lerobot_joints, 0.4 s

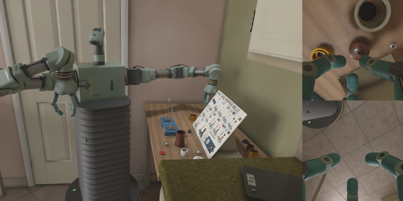R joints 101 48 -67 126 -120 142 -116, 355 -214 235, -1 0 -100, 82 -58 -1, 43, tips 0 -30 146, 26 15 146, -26 15 147. L joints 96 102 -84 84 -137 129 0, 243 684 116, -3 -5 -100, 44 90 -6, 24, tips 0 20 146, 17 -10 146, -18 -10 146. Torso joints 299. Base. Camera 1303 -266 605, -85 41 -33, 42 91 4
{"right_j1.pos": 100.7, "right_j2.pos": 47.8, "right_j3.pos": -66.8, "right_j4.pos": 125.6, "right_j5.pos": -120.1, "right_j6.pos": 142.2, "right_j7.pos": -116.3, "right_grip.pos": 30, "right_thumb_x.pos": 0.0, "right_thumb_y.pos": -29.5, "right_thumb_z.pos": 146.3, "right_index_x.pos": 25.8, "right_index_y.pos": 14.7, "right_index_z.pos": 146.5, "right_middle_x.pos": -25.8, "right_middle_y.pos": 14.7, "right_middle_z.pos": 146.7, "left_j1.pos": 95.7, "left_j2.pos": 101.6, "left_j3.pos": -84.4, "left_j4.pos": 83.7, "left_j5.pos": -136.8, "left_j6.pos": 129.4, "left_j7.pos": -0.4, "left_grip.pos": 17, "left_thumb_x.pos": 0.0, "left_thumb_y.pos": 19.6, "left_thumb_z.pos": 146.3, "left_index_x.pos": 17.1, "left_index_y.pos": -9.8, "left_index_z.pos": 146.3, "left_middle_x.pos": -17.6, "left_middle_y.pos": -10.2, "left_middle_z.pos": 146.4, "t1.pos": 298.6, "forward.pos": 0.0, "left.pos": 0.0, "turn_left.pos": 0.0}

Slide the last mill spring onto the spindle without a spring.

{"right_j1.pos": 100.7, "right_j2.pos": 47.8, "right_j3.pos": -66.8, "right_j4.pos": 125.7, "right_j5.pos": -120.1, "right_j6.pos": 142.2, "right_j7.pos": -116.3, "right_grip.pos": 31, "right_thumb_x.pos": 0.0, "right_thumb_y.pos": -29.7, "right_thumb_z.pos": 146.3, "right_index_x.pos": 26.1, "right_index_y.pos": 15.5, "right_index_z.pos": 146.7, "right_middle_x.pos": -26.3, "right_middle_y.pos": 14.6, "right_middle_z.pos": 146.7, "left_j1.pos": 97.3, "left_j2.pos": 93.8, "left_j3.pos": -92.2, "left_j4.pos": 69.5, "left_j5.pos": -130.5, "left_j6.pos": 116.6, "left_j7.pos": 20.5, "left_grip.pos": 17, "left_thumb_x.pos": 0.0, "left_thumb_y.pos": 19.7, "left_thumb_z.pos": 146.3, "left_index_x.pos": 17.6, "left_index_y.pos": -9.2, "left_index_z.pos": 146.3, "left_middle_x.pos": -17.7, "left_middle_y.pos": -10.3, "left_middle_z.pos": 146.4, "t1.pos": 298.6, "forward.pos": 0.0, "left.pos": 0.0, "turn_left.pos": 0.0}
